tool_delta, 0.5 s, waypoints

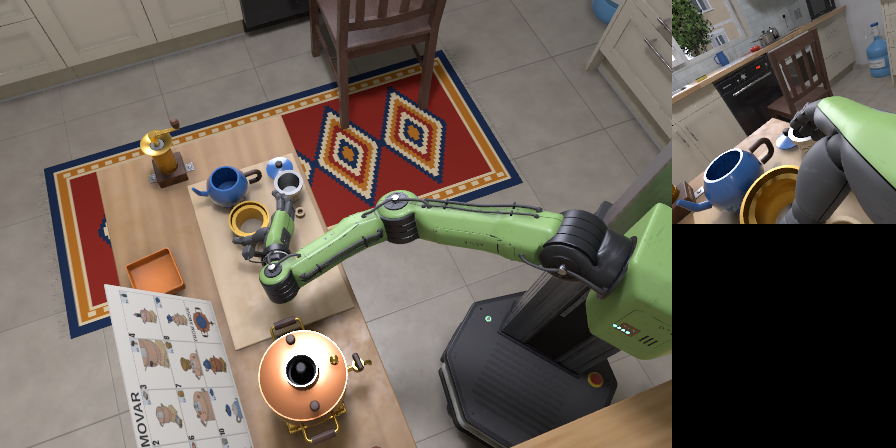R -199 1134 589, -66 53 54, 60 -6 79, 96, tips 15 -24 116, 21 118 116, 4 119 118, -13 119 114. Camera 1249, -1 89 45, 100 1 0

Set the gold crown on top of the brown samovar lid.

R473496561511493501500t500500500i500501501m500500500r500500500
